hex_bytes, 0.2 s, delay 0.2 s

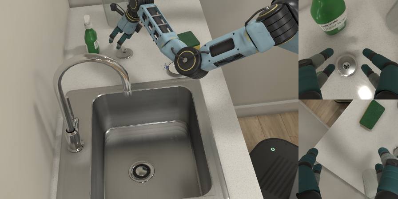R 70 795 1467, 0 100 0, -65 0 -76, 112, tips 19 -66 131, 19 66 131, -19 66 131, -19 -66 131. L -183 942 1308, -45 86 26, 51 0 86, 55, tips 19 35 131, 19 -36 132, -19 -36 131, -19 36 132. Camera 1913, -5 70 71, 100 8 0

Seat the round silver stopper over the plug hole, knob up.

8008008008008008000008008008008008008008008008008008008008008008008008008008908008008008008117FE8008117FE8007EF7FE
